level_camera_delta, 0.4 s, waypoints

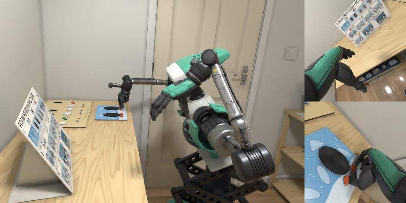R -171 551 1609, 3 100 -5, -31 6 95, 9, tips 18 30 107, 18 64 108, 6 44 67, -10 41 60, -21 40 54. L 82 289 794, -1 100 0, 99 1 13, 96, tips 15 12 123, 21 -106 124, 4 -106 125, -13 -107 122, -28 -104 102. Base. Camera 561, 2 29 96, 100 -7 0

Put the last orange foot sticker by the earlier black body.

R500500500500500500501t500499500i500501500m500500500r500500499l501499501 L500500501500499499500 B500500500
